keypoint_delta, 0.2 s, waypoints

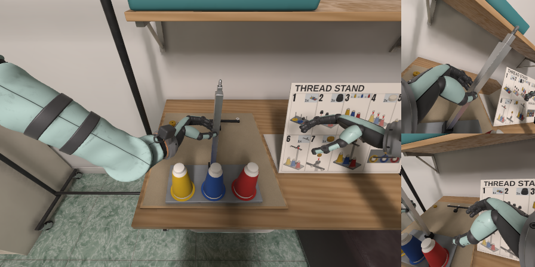R 257 269 252, -76 64 8, 11 0 99, 60, tips 13 3 105, 18 75 105, 3 76 105. L 31 281 290, 95 30 12, 13 -2 -99, 11, tips 13 -28 104, 20 -51 105, 5 -52 104. Base. Head 0 31. Camera 1273, 0 71 71, 100 0 0

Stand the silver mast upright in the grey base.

R500500500499500495500500504t500500499i500501501m500500500 L500506500498499511501499489t501486495i498506498m499507497 B500500500
